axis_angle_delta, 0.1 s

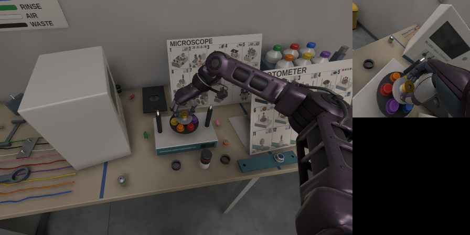R 516 -128 137, 0 0 -100, 6 100 0, 32, tips 13 17 105, 20 62 106, 5 61 105, -8 34 55, -18 33 50. Base. Head -12 48. Camera 129 -19 564, 65 -14 -74, -21 -98 0

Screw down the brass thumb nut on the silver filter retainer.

position: 0.1 0.0 0.1; rotation: -0.53 -0.43 -0.73 0.1; gripper: 2.2; thumb: 0.0 0.5 0.0; index: 0.0 -0.6 0.0; middle: 0.0 -0.5 0.0; ring: 0.0 0.0 0.0; little: 0.0 0.0 -0.1
base: 0.0 0.0 0.0
